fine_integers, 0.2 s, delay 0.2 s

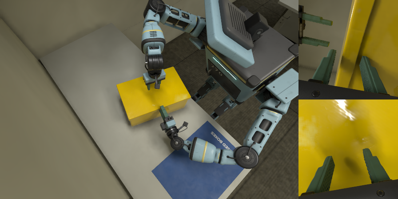R 484 -167 212, 0 0 -100, 98 -19 0, 50. L 506 -41 148, -19 -98 1, 0 -1 -100, 42. Base. Camera 785 238 1022, -26 -38 -89, -84 54 1
48372,-16746,21222,24242,19977,-16,5008,50589,-4066,14835,-2030,-21143,21348,4207,0,0,0

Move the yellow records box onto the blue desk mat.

48271,-17475,21255,23119,21172,786,5935,50777,-3348,14815,-2030,-21145,21351,4207,24,-14,-1
